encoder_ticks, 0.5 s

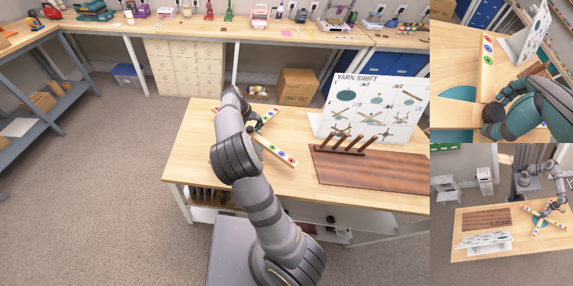R joints -55 46 -51 81 -3 65 90, 540 83 99, 0 0 -100, 29 -96 -1, 42, tips 14 12 105, 19 67 105, 5 66 106. Torso joints 518. Base. Head 8 52. Camera 14 170 643, 61 8 -79, 14 -99 0
1417,2568,1472,2966,2011,2789,3070,42,14,12,105,19,67,105,5,66,106,518,0,0,2048,2139,2640

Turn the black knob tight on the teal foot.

1629,2263,1733,3285,1964,2269,2332,42,13,12,104,20,66,105,5,67,106,518,0,0,2048,2139,2640
